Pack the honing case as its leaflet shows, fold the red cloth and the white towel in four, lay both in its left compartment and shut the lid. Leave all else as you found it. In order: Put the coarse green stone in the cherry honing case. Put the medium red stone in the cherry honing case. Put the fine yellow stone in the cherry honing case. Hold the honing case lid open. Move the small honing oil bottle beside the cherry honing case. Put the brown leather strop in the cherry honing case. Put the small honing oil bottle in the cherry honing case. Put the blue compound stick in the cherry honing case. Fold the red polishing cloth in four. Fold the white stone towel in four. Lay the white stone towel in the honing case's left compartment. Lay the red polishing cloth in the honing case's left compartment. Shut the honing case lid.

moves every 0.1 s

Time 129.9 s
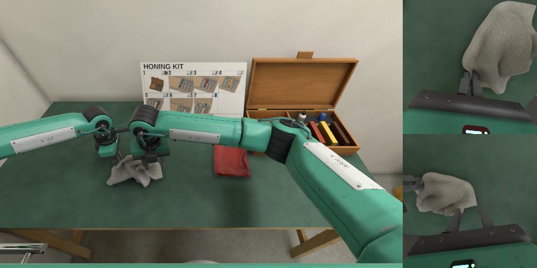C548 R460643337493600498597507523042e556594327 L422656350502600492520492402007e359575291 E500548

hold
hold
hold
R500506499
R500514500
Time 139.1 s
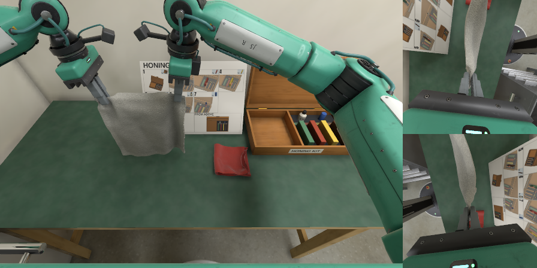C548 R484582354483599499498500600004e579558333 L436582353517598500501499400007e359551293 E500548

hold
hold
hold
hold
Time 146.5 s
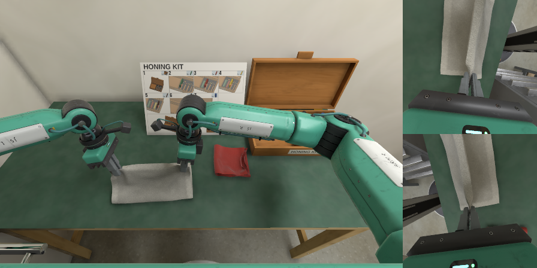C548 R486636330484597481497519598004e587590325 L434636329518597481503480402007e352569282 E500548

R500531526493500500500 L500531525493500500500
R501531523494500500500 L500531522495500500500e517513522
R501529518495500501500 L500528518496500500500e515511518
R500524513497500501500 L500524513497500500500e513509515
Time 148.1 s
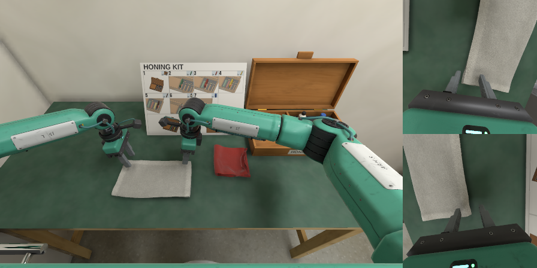C548 R485651352483598492497508600044e583593325 L433650350517598492503491400045e359575291 E500548

R505475497505502500500 L500475497507505500500
R509469493505506499500 L499474494508511500503
R518469487504512498500 L499482490508520500500
R528476482501518497503 L499493486506526501500
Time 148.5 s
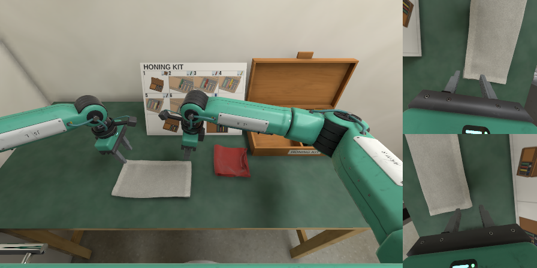C548 R489639350484599500506501600044e588587326 L433641349517599500487502401048e356571287 E500548

R534481478499522497500 L498500485505530501500
R536484477498523497500 L498502485504531501500
R536485476498524497500 L497503484504531501500e496497494
R537484476498524496500 L497503484504531501503e496497494
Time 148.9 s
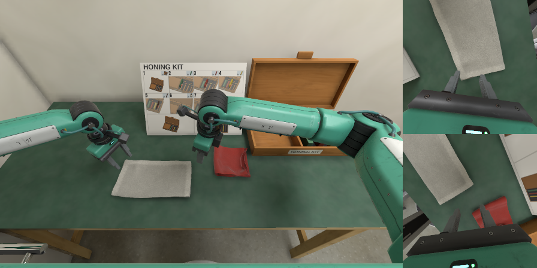C548 R504632341489599503539501592047e601585322 L432642342515599500444508417048e353571284 E500548

R537484475497524496500 L497502484505531501500e496496494
R537484475497524496500 L497502484505532501500e496499493
R537484475497524496500 L498502484505532501500e496499493
R537484475497524497503 L498502484504532501500
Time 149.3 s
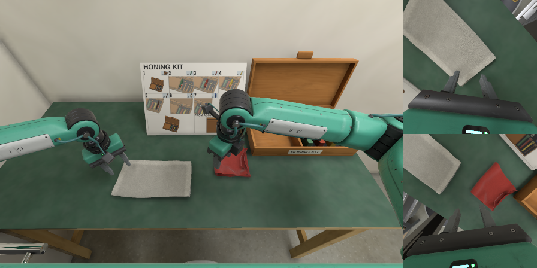C548 R519625331495600503569501573047e613582317 L430644336513599500413512452051e351569280 E500548

R537485476498524497500 L497503485504531501500
R534486477498522496500 L498503486504528501500
R525489482498517497500e517490490 L498502489503521501500
R516493489498511498500e514485494 L499500493502514501500
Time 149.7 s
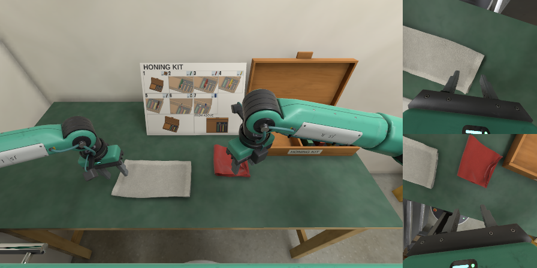C548 R532619322500600501588500548050e623579311 L429645331512599500401512490051e349569277 E500548

R509496495499506499500e508488497 L499500497501507500500
hold
hold
hold
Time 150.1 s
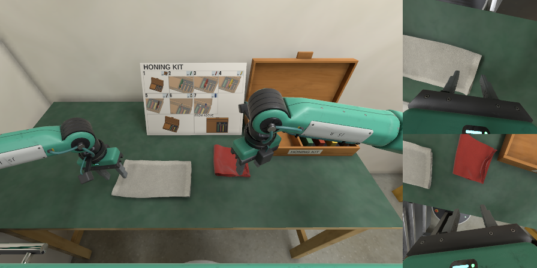C548 R534619321501600500590499543050e626576310 L428645330512599500401512497051e349569276 E500548

hold
L502505506500502501500
L503511513500504501500
R500500499 L503519514500504500500
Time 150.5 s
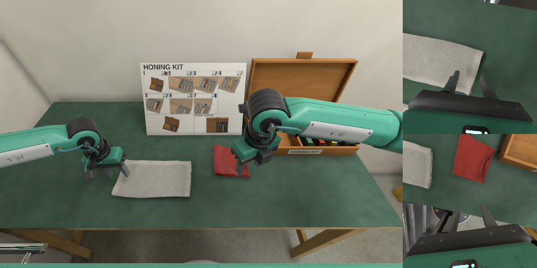C548 R534619321501600500590499543050e626576310 L429649334511599500401511500051e350570279 E500548

L502522511500503500500
L500519505
L500513500
L500506499
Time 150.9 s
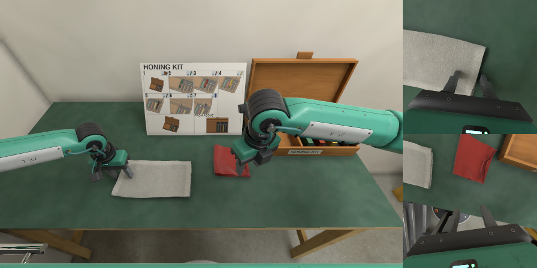C548 R534619321501600500590499543050e625576310 L429656336511599499401511502051e353574282 E500548

hold
L501500499
hold
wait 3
L500501499
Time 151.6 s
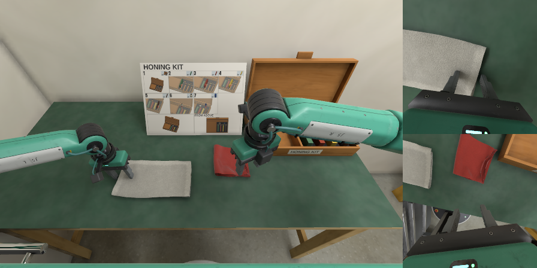C548 R534619321501600500590499543050e625576310 L429657336511599500401511502050e353574282 E500548

L501502499
L501502499
L501503499
hold
L503502499500500500485
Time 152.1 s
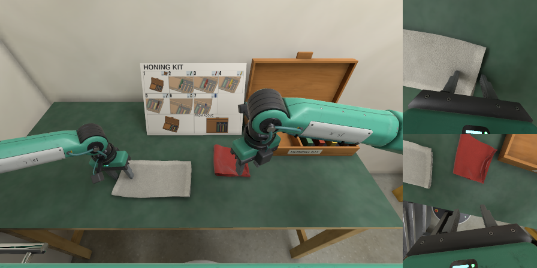C548 R534619321501600500590499543050e625576311 L429657336511599500401511502051e353574283 E500548

L506502499
L510502499500501499472
R501499499 L510501499
L509502498500500500490
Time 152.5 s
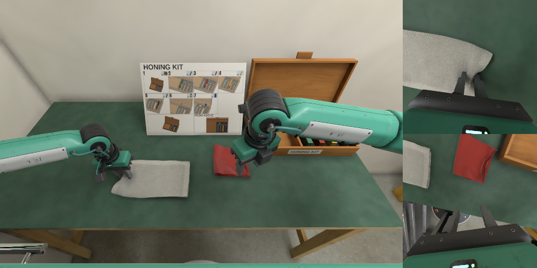C548 R534619321501600500590499543050e625576311 L432657336511599500401511503020e354575284 E500548

L509502498500500500490
L507502498500500501496
hold
hold
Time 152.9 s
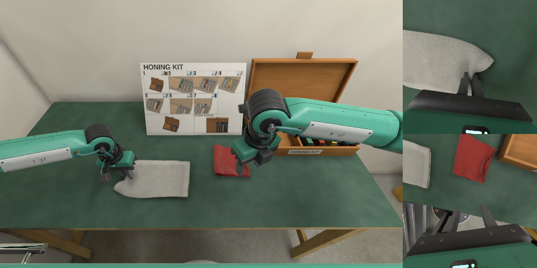C548 R534619321501600500590499543050e625576310 L435657336511599500401511502009e355576286 E500548

hold
L506498499500500502497
L511494499500500505504
L519486499500500509500
